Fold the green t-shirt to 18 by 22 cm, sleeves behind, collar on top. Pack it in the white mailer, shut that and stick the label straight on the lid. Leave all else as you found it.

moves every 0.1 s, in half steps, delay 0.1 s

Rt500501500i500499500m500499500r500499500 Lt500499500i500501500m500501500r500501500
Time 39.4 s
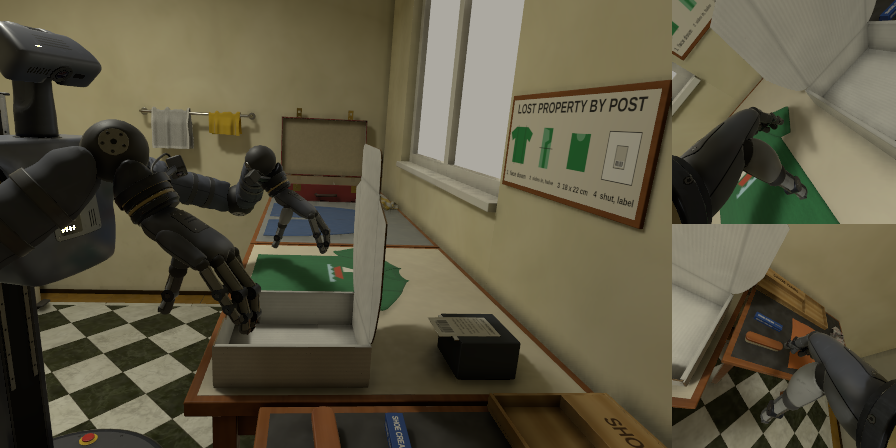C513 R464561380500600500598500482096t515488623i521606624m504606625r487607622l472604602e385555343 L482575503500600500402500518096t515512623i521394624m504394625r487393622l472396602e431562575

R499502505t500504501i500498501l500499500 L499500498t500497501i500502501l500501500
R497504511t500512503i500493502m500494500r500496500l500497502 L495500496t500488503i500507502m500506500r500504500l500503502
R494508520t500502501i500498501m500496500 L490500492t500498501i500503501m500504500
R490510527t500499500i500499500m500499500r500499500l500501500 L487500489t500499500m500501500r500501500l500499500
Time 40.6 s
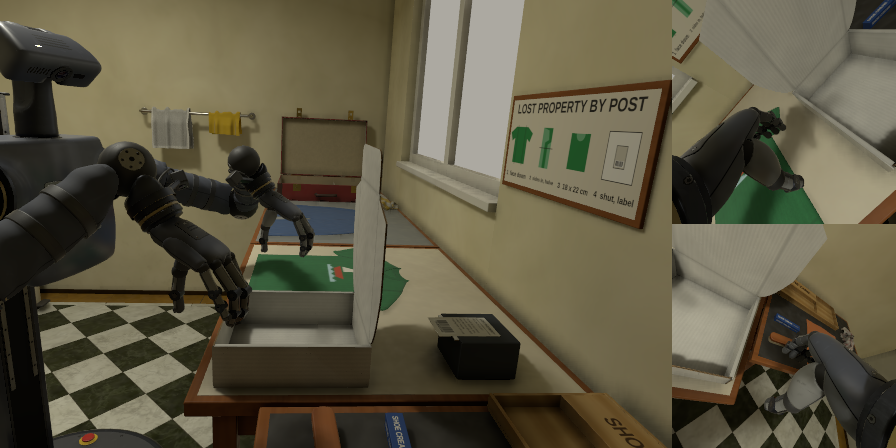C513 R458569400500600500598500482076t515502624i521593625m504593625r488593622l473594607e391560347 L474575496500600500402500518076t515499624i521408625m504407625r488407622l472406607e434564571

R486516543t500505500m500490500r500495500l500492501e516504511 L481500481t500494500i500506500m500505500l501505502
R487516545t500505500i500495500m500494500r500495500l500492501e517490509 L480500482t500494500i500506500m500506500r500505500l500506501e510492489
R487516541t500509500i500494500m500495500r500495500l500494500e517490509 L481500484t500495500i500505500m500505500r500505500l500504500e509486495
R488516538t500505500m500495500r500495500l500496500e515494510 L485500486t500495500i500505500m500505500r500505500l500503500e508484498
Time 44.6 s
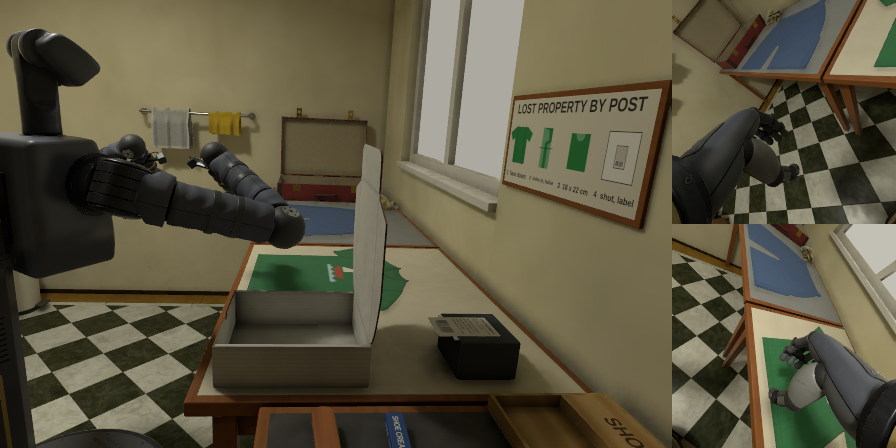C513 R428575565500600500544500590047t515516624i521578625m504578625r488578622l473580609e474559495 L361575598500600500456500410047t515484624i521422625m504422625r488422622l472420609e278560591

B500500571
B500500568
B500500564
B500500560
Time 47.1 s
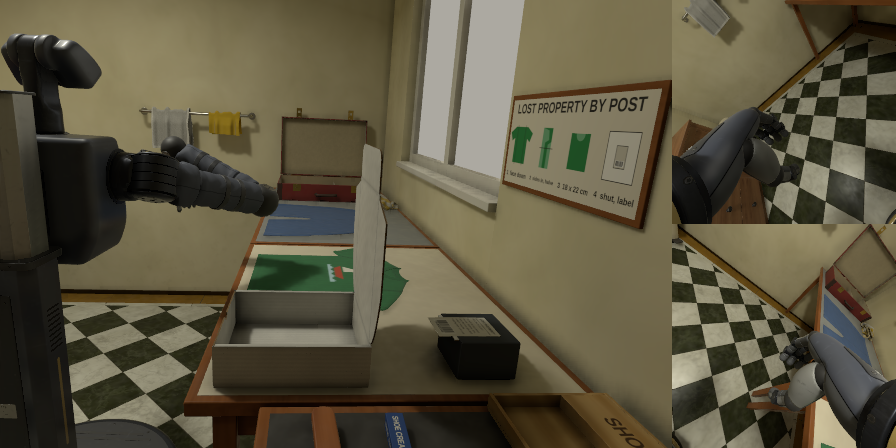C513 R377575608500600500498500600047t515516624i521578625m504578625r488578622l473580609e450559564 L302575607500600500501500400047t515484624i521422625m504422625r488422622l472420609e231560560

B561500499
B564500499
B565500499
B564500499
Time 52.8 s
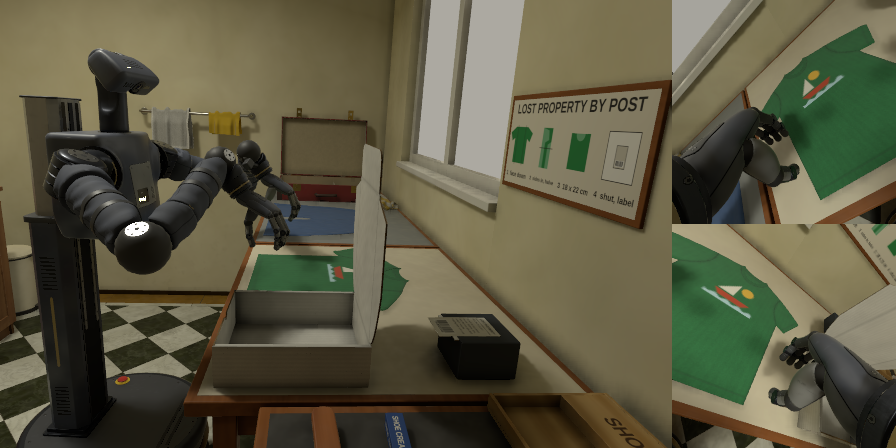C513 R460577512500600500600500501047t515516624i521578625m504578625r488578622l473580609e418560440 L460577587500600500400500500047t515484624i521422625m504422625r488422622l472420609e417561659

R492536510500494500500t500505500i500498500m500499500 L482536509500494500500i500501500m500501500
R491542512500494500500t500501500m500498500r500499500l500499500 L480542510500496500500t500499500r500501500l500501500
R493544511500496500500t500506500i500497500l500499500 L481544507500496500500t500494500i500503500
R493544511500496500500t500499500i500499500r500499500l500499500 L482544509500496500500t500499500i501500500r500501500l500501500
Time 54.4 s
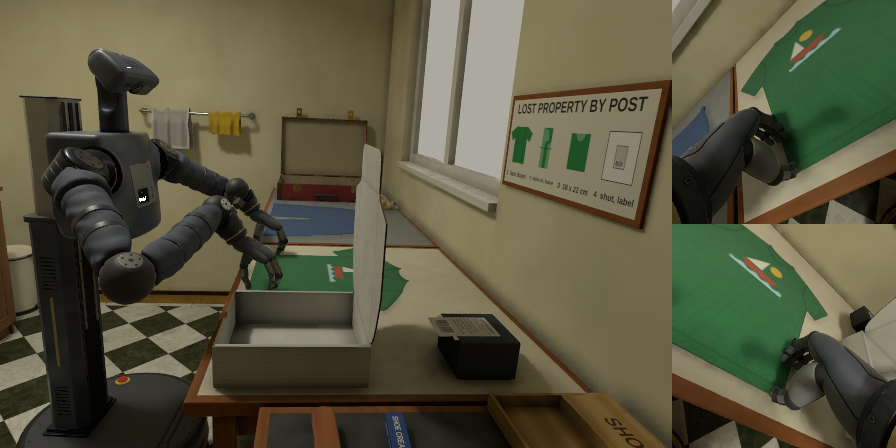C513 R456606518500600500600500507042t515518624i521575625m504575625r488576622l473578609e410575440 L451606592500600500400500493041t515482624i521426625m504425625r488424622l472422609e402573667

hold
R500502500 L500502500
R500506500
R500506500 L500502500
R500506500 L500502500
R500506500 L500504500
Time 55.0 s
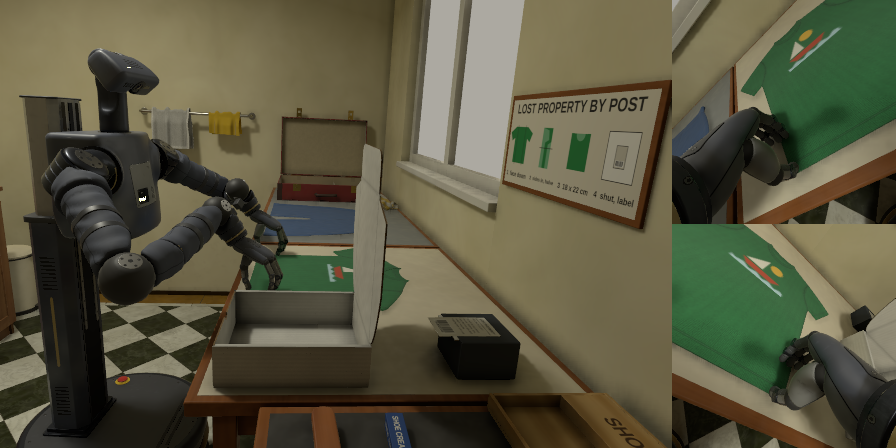C513 R456607518500600500600500507042t515518624i521575625m504575625r488576622l473578609e409575440 L451606592500600500400500493041t515482624i521426625m504425625r488424622l472422609e402573667

R500508500
L500502500
L500504500
Ri500500501
Rt500501501
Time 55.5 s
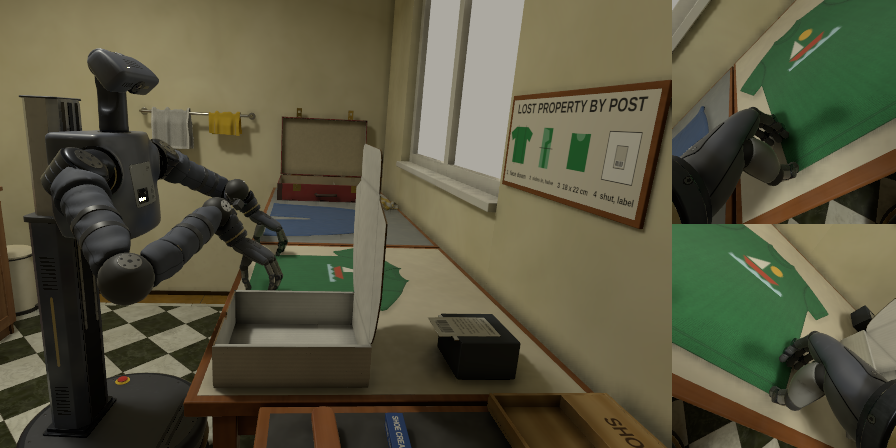C513 R456607518500600500600500507042t515518624i521575625m504575625r488576622l473578609e409575440 L451607592500600500400500493041t515481624i521425625m504425625r488424622l472422609e401573667

Rm500501501
Li500499500
Ri501501500
hold
Rt501501500m500500499
hold
hold
Rt501501499
hold
hold
Ri500501500
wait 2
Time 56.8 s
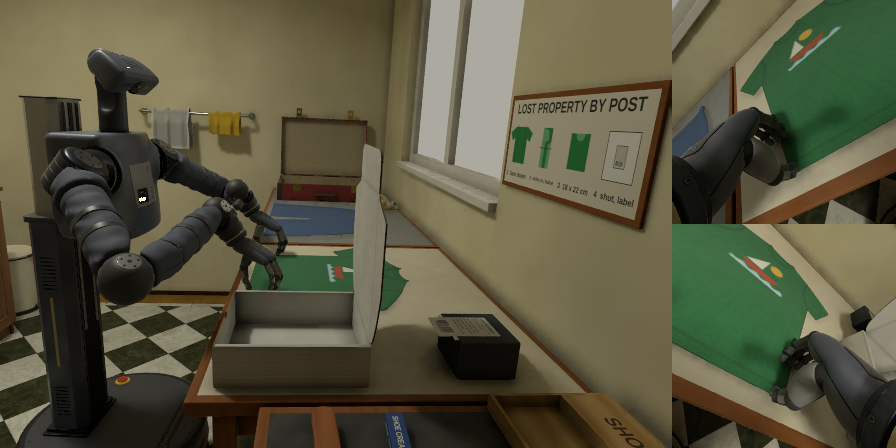C513 R456607518500600500600500507041t515519624i521575625m504575625r488576622l473578609e409575440 L451607592500600500400500493042t515481624i521425625m504425625r488424622l472422609e401573667

Ri500501500
hold
hold
Rt501500501
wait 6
Lt499501500i500500501
hold
hold
Lt500501500
Li500499499
Rt501502500i500498500m500499501r500497500l500498500 Lt500498500i500502499m500502500r500503500l500502500
Rt501508499i500496500m500499500r500494500l500494500 Lt501494500i500506499r500508500l500508500
Rt501519496i500491499m500496499 L500504500t501485498i500510499m500503499
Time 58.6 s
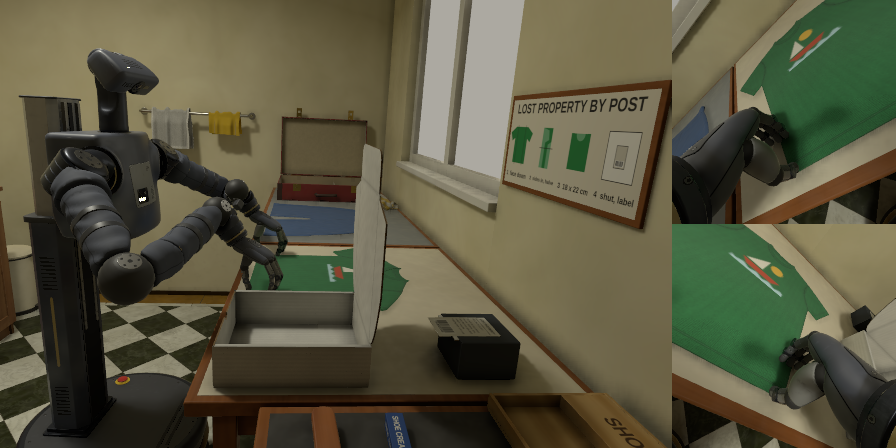C513 R456607518500600500600500507040t515519625i521575625m504575625r488574622l473577609e409575440 L451607592500600500400500493040t515481624i521426625m504426625r488426622l472424609e401573667

Rt502527492i499487497m500493498r500496500l500496500 Lt502477494i500514497m500505498r500505500
R499508498i499488497m500493498r500497500l500497500 Lt501481495i500512498m500506499r500504500l500504500
Rt501509498m500495500r500496500l500496500 L502504499t500492498i500507499r500504500l500504500
R497506499t499497503i500499501m500498501r500496500l500496500 L500502500t499503502i500501501r500505500l500505500
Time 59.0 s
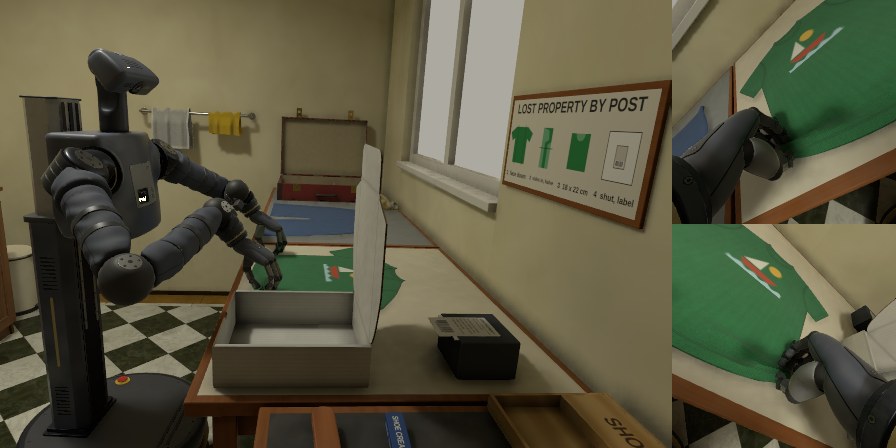C513 R457607518500600500600500507007t517543618i520563623m504568623r488569622l472571609e409575440 L451607592500600500400500493011t516461620i521439623m504431624r488433622l472431609e401573667

Rt499492504r500496500l500496500 Lt499507503m500502501r500505500l500505500
Rt499492503i501501501r500496500l500496500 L500504500t499507503i500499501
R500508500t499493503i501502501r500496500l500496500 Lt500505502r500503500l500503500
Rt499493502m500500501 L500506500t500504501m500501500r500503500l500503500
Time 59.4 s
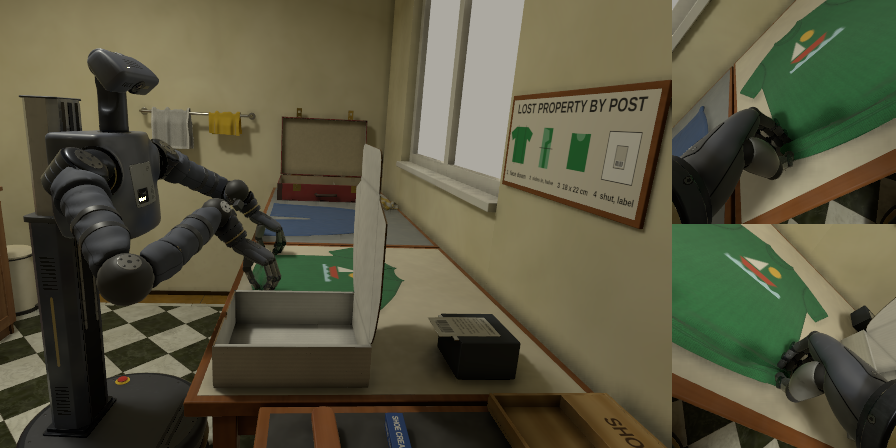C513 R456607518501600500600499507009t516540621i520561624m504566624r488564622l472566609e409575440 L451607592500600500400500493013t515465622i521441624m504434625r488439622l472437609e401573667

Rt499493502i500503501 Li500499501
Ri500503501 Lt500504501
R497508499t499493502m500501501r500501500l500501500 Lt500504501i500497501r500499500l500499500
R499506498t500492502i500505501m500502501r500504500l500504500 Lt500506501i500494501m500498500r499494500l500494500
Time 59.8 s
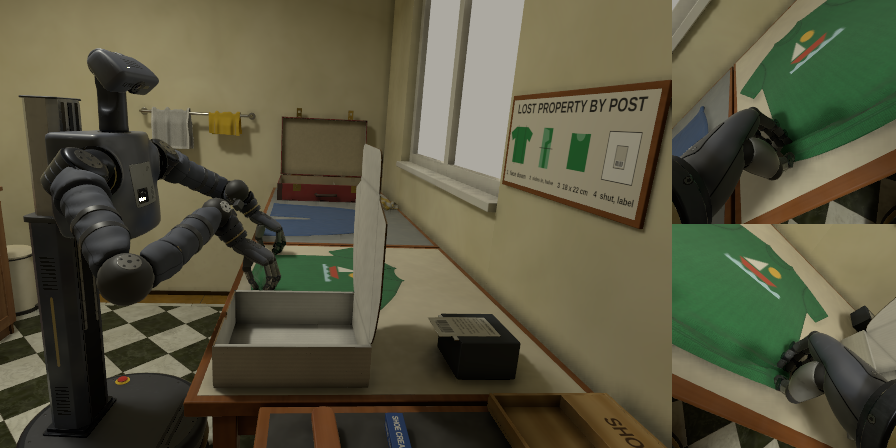C513 R457607518501600500600499507013t515535622i521562624m504565624r488561622l472563609e409575440 L451607592500600500400500493014t515467623i521441624m504435625r488441622l472440609e401573667

Rt500491502i500506501m500502501r500507500l500507500 Lt500507502i500491501m500497501r500491500l500492500
Rt500491502m500502501 L500506500t500507501i500491501r500492500l501492500
R500508500t499491501i500504501m500503500 Lt500507501i500492501
Rt499492501i500504501m500503500 L500506500t500507501i500494501
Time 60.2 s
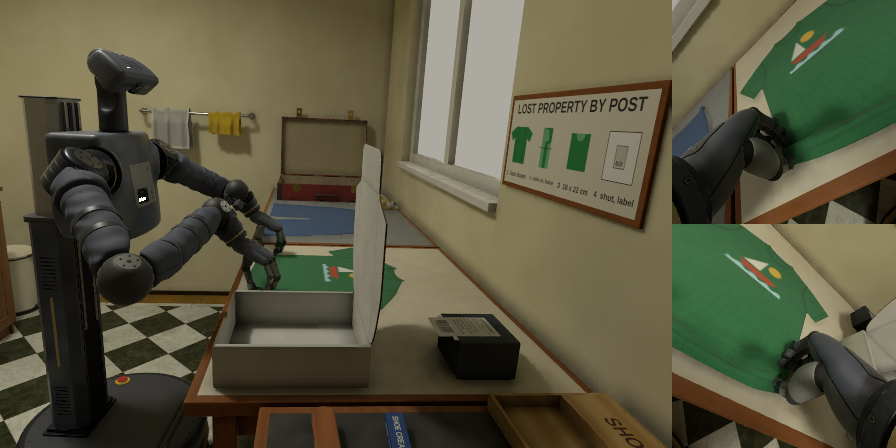C513 R456607518500600500600500507021t515531623i521566625m504566625r488567622l472570609e409575440 L451607592500600500400500493021t515470624i521435625m504433625r488433622l472432609e401573667

Rt499492501m500503501 Lt500507501i500495501m499498500l500499500
Rt500497501i500501501m500500501r500498500l500498500 L500504500t500502501i500499501m499501500r500502500l500502500
R499508498t501508499i500497500m500499500r500495500l500495500 Lt500494499i500502499m500502499r500506500l500506500
Rt502522493i500490497m500495498 Lt501483496i500508498m500505499
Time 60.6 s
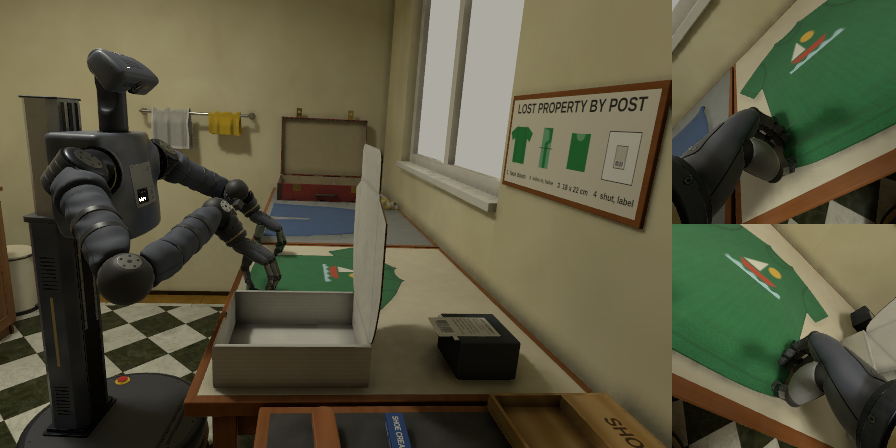C513 R456607518500600500600500507026t515526624i521567625m504568625r488567622l472569609e409575440 L451607592500600500400500493027t515474624i521432626m504432625r488433622l473431609e401573667

Rt504533487i500483494m500491497 Lt503474491i500513496m501507498
R500506500t502522491i500487496r500498500l500498500 Lt502481493r500502500l500502500
Rt501507498i500494499m500497500r500498500l500497500 L500504500t501493498i500504499r500502500l500502500
Rt500501501i500496500m500499501r500497500 L500504500t500501501i500502500r500503500l500503500
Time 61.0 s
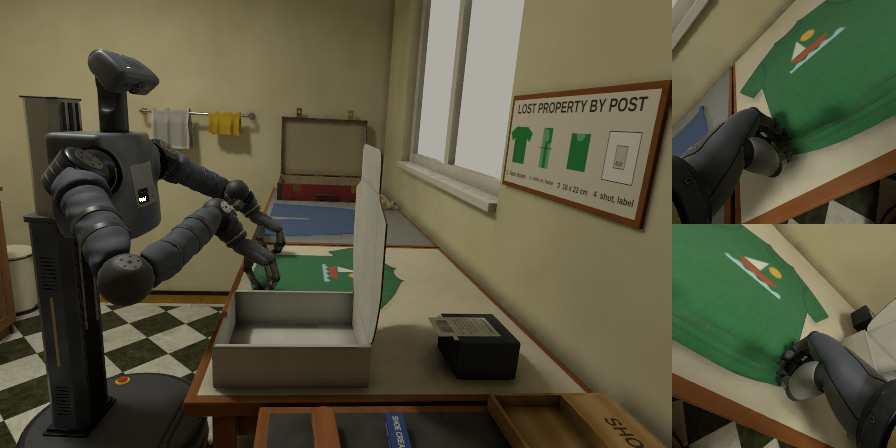C513 R456607518500600500600500507001t517545619i521560623m504562623r488563622l472565609e409575440 L451607592500600500400500493002t516456619i521440623m504439624r488438622l473436609e401573667

R500506500t499498502i500497500m500500501r500497500l500497500 Lt499505502i500500501m500499501
Rt499496502i500498500r500496500l500497500 L500506500t499506503r500502500l500502500
R500508500t499495502i500500501l500497500 Lt499506502i500498501
Rt499495502m500500501 Lt500504502r500501500l500501500
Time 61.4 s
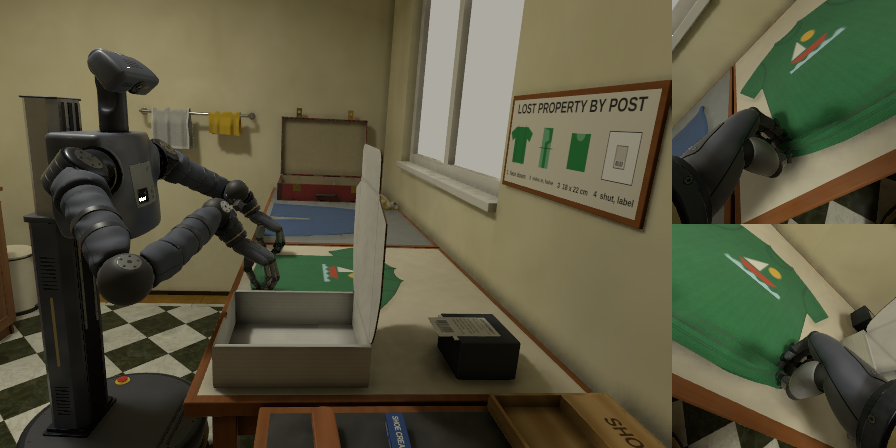C513 R457607518501600500600499507003t516542621i521559624m504561624r488559622l472561609e409575440 L451607592500600500400500493006t516461622i521441624m505439624r488441622l473439609e401573667

Rt500495502i500501501r499500500l501500500 L500506500t500504501r499500500l500499500
Rt499492502i500503501m500500501r500504500l500504500 Lt500506502i500498501m499500501r500497500l500497500
Rt499492502r500504500l500504500 Lt500500501r500500499l500500499
R497508499t499492502i500504501m500501501 Lt501491497i500503499m500502499r500501500l500501500
Rt500493502i500504501 L500506500t502484494i500507498m500504498r500502500l500502500
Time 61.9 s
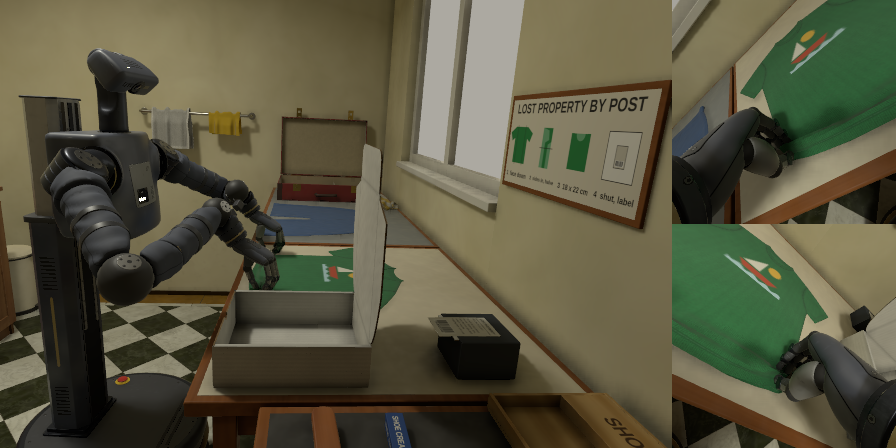C513 R457607518501600500600499507008t515536623i521559624m504561625r488561622l472563609e409575440 L451607592500600500400500493008t515463623i521440624m504439625r487440621l473438609e401573667

R500506500t500497502i500501502m500499501r500498500l500498500 Lr500502500l500502500
Rt501506499i500498500m500498500r500495500l500495500 L500504500t502480490i499512496m500505498
R499508498t502519494i500491497m500495498r500494500l500494500 Lt503478488i499513495m501505498
Rt503524490i500487495m500492497r500494500l500494500 Lt503478489
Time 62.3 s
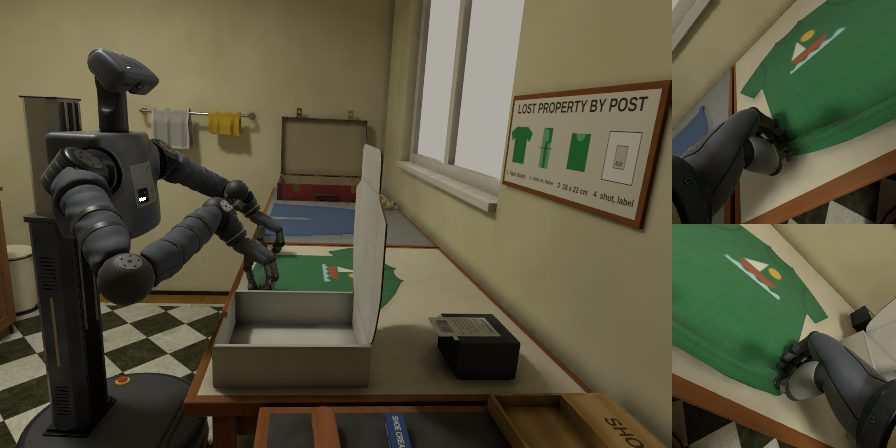C513 R456607518500600500600500507010t515535624i521559626m504560625r488559622l472561609e409575440 L451607592500600500400500493000t516456621i521441624m504442623r487442621l472440609e401573667

Rt501515494i500491497m500495498 Lt503477488i499515494m500505498r500501500l500501500
R500506500t502520490i499487495m501494498 Lt504473485i499517493m500507498
Rt503522489i499486494 Lt504472484i499518493r500501500l500501500
Rt504529483i498481492m501492496 Li500519493m500507497r500501500l500501500
Rt504530483m500491496r500499500 Lm500508497r500501500l500502500
